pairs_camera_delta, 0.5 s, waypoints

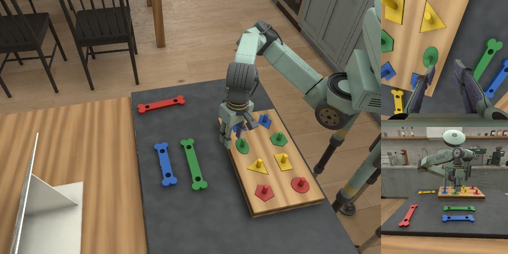R 134 32 927, 2 66 75, -85 40 -34, 42. Base. Camera 822, -1 -66 -75

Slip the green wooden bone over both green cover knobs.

position x=-118 y=+36 z=-9 rotation rx=+0.3 ry=+10.6 rz=+12.5 | base forward=+0 left=+0 turn_left=+0.0
